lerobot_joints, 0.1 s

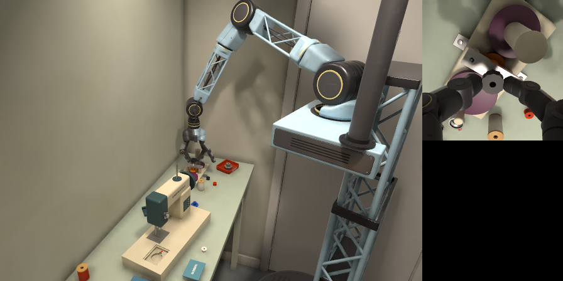R joints 18 65 23 101 125 -25 -7, 699 0 96, 0 0 -100, -63 -77 0, 23, tips 0 -24 175, 30 102 174, 0 22 177, -30 99 175. Torso joints 765. Camera -188 999 817, 56 -72 -42, -78 -63 3
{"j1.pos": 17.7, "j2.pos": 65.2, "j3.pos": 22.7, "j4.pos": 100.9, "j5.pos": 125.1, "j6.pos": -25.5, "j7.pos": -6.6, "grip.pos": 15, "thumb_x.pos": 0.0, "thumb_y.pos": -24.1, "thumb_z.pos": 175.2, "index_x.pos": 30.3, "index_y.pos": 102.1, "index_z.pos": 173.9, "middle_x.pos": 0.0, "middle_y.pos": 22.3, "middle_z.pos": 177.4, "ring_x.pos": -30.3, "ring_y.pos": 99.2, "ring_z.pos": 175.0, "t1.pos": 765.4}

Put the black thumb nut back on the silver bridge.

{"j1.pos": 17.8, "j2.pos": 65.1, "j3.pos": 22.6, "j4.pos": 101.3, "j5.pos": 124.8, "j6.pos": -24.7, "j7.pos": -6.4, "grip.pos": 6, "thumb_x.pos": 0.0, "thumb_y.pos": -12.1, "thumb_z.pos": 171.0, "index_x.pos": 30.3, "index_y.pos": 108.0, "index_z.pos": 169.6, "middle_x.pos": 0.0, "middle_y.pos": 2.9, "middle_z.pos": 169.9, "ring_x.pos": -30.3, "ring_y.pos": 99.0, "ring_z.pos": 175.1, "t1.pos": 765.4}
